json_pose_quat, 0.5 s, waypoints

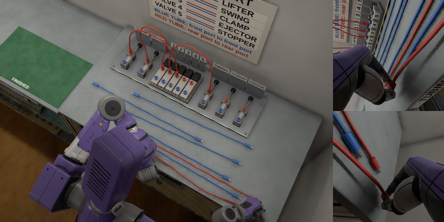R 386 -480 32, 2 -62 -78, 99 -7 8, 0, tips 12 37 125, 16 59 127, 6 44 68, -10 41 60. L 384 78 33, 2 63 -78, -100 -7 -7, 0, tips 13 -37 124, 17 -59 127, 6 -44 67, -10 -41 59. Base. Camera 17 -322 1482, 36 25 -90, 52 -86 -3
{"right": {"position": [0.386, -0.480, 0.032], "rotation": [0.250, 0.699, 0.635, -0.214], "gripper": 0.000, "thumb": [0.012, 0.037, 0.125], "index": [0.016, 0.059, 0.127], "middle": [0.006, 0.044, 0.068], "ring": [-0.010, 0.041, 0.060]}, "left": {"position": [0.384, 0.078, 0.033], "rotation": [0.252, -0.697, 0.635, 0.217], "gripper": 0.000, "thumb": [0.013, -0.037, 0.124], "index": [0.017, -0.059, 0.127], "middle": [0.006, -0.044, 0.067], "ring": [-0.010, -0.041, 0.059]}, "base": [0.000, 0.000, 0.000]}

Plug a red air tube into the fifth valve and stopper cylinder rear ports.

{"right": {"position": [0.387, -0.476, 0.075], "rotation": [0.135, 0.776, 0.605, -0.117], "thumb": [0.015, 0.050, 0.120], "index": [0.018, 0.044, 0.121], "middle": [0.006, 0.044, 0.064], "ring": [-0.010, 0.042, 0.056]}, "left": {"position": [0.385, 0.074, 0.076], "rotation": [0.135, -0.777, 0.604, 0.117], "thumb": [0.016, -0.049, 0.120], "index": [0.018, -0.043, 0.122], "middle": [0.006, -0.045, 0.063], "ring": [-0.010, -0.042, 0.056]}}
